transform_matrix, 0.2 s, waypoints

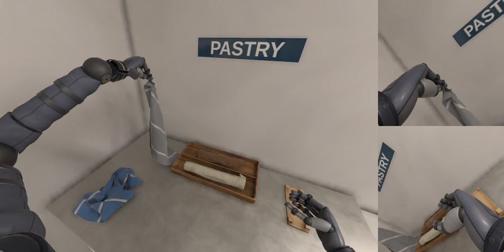R 531 -144 1049, 35 94 0, 94 -35 1, 40, tips 15 20 124, 21 74 126, 4 74 125, -13 75 122, -27 77 109. L 624 468 1356, 71 6 -71, -70 -5 -71, 0, tips 13 -50 123, 23 -49 125, 4 -49 125, -13 -47 122, -28 -49 109. Base. Head 26 32. Camera 131 39 1507, 77 37 -52, 44 -90 0
right matrix: -0.008 0.935 0.353 0.531 0.003 -0.353 0.935 -0.144 1.000 0.009 0.000 1.049; gripper: 0.040; thumb: 0.015 0.020 0.124; index: 0.021 0.074 0.126; middle: 0.004 0.074 0.125; ring: -0.013 0.075 0.122; little: -0.027 0.077 0.109
left matrix: 0.077 -0.704 0.706 0.624 -0.997 -0.053 0.055 0.468 -0.001 -0.709 -0.706 1.356; gripper: 0.000; thumb: 0.013 -0.050 0.123; index: 0.023 -0.049 0.125; middle: 0.004 -0.049 0.125; ring: -0.013 -0.047 0.122; little: -0.028 -0.049 0.109
base: 0.000 0.000 0.000
head: 0.452 0.552

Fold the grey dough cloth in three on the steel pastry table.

right matrix: -0.008 0.935 0.353 0.531 0.003 -0.353 0.935 -0.144 1.000 0.009 0.000 1.050; gripper: 0.039; thumb: 0.015 0.019 0.124; ring: -0.013 0.074 0.122
left matrix: 0.076 -0.704 0.707 0.624 -0.997 -0.052 0.055 0.468 -0.002 -0.709 -0.705 1.357; thumb: 0.018 -0.073 0.110; index: 0.019 -0.032 0.117; middle: 0.005 -0.041 0.121; little: -0.028 -0.050 0.109
